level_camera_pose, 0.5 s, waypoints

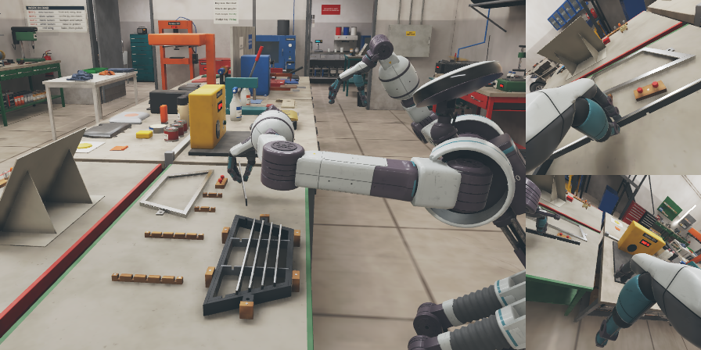R 362 294 1923, 0 100 0, -91 0 42, 119, tips 21 -14 152, 30 130 154, 6 130 155. L -76 539 1632, -1 100 0, 99 0 17, 0, tips 21 -47 153, 34 -66 155, 9 -69 154. Base. Camera 1489, 0 31 95, 100 0 0
R590574731500600500409500542119t500500500i500500500m500500500 L481635658499600500599500517000t500500500i500500500m500500500 B500500500

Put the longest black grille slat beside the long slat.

R591573731 L481625632499600499599501512000t502486495i499507497m500506497
